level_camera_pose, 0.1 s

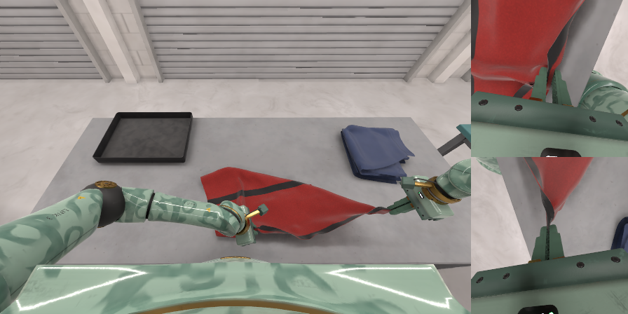R 495 563 201, -18 98 -1, -2 1 100, 3. L 64 686 172, 41 91 8, 16 2 -99, 11. Base. Head 0 54. Camera 1553, 0 81 58, 100 0 0
R624641300482598499498501600003 L516672293541591508516502401011 B500500500 E500500

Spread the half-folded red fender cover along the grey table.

R624641300482598499498501600000 L516672293541591508516502401005 E501500
